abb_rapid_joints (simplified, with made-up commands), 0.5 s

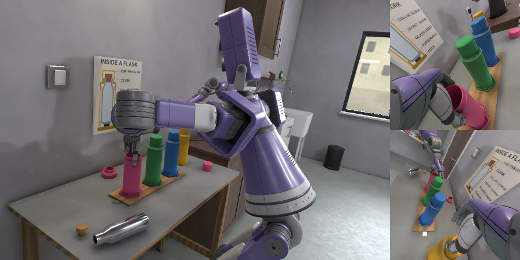R joints 93 73 -49 114 103 -75 -18, 446 -240 297, 0 0 -100, 54 84 0, 47, tips 15 16 124, 24 78 125, 6 78 125, -10 41 66. L joints 140 71 -129 126 75 -37 20, 443 200 165, -1 0 -100, -76 64 0, 65, tips 15 -7 124, 24 -87 125, 6 -87 125, -10 -43 56. Torso joints 431. Base. Camera -240 931 571, 47 -85 -24, -85 -51 13
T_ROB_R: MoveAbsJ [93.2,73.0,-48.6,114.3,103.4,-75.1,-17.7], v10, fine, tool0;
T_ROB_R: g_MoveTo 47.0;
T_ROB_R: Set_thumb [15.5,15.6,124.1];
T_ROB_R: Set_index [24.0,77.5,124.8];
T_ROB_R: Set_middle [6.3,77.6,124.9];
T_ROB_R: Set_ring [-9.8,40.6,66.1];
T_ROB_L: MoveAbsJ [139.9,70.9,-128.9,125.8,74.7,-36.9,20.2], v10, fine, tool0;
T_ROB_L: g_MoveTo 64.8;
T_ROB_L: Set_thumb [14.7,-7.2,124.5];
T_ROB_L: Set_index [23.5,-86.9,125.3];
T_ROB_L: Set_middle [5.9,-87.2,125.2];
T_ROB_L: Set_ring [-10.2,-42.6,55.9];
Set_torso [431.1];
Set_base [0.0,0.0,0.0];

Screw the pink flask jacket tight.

T_ROB_R: MoveAbsJ [92.4,72.9,-48.1,114.2,103.1,-75.1,-17.8], v10, fine, tool0;
T_ROB_R: g_MoveTo 46.7;
T_ROB_R: Set_thumb [15.5,15.4,124.1];
T_ROB_R: Set_index [24.0,77.7,124.8];
T_ROB_R: Set_middle [6.6,77.0,124.9];
T_ROB_R: Set_ring [-9.8,40.7,65.6];
T_ROB_L: MoveAbsJ [123.2,65.8,-110.0,106.8,121.0,-52.5,-58.0], v200, fine, tool0;
T_ROB_L: g_MoveTo 50.1;
T_ROB_L: Set_thumb [14.9,-34.8,120.8];
T_ROB_L: Set_index [22.7,-73.5,124.5];
T_ROB_L: Set_middle [6.2,-72.8,123.0];
T_ROB_L: Set_ring [-10.2,-42.6,55.8];
Set_torso [432.6];
Set_base [0.0,-0.1,0.0];
